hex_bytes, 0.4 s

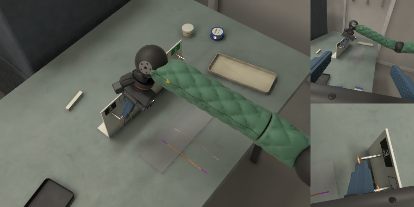R -148 888 594, -44 87 -21, -73 -21 65, 0. L -318 622 29, 50 14 85, 86 5 -51, 110. Camera 1811, -5 82 58, 100 6 0

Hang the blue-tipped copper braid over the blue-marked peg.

5FF6E8691878800841FFF8038067FE801800800000
